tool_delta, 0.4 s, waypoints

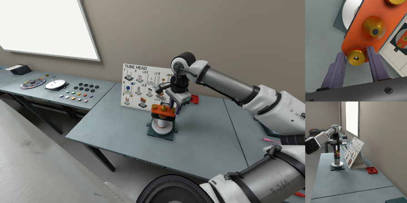R 105 362 338, 1 100 0, -46 0 89, 36. Base. Camera 544, 0 68 74, 100 0 0

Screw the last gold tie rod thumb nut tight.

R500500501500500393500 B500500500
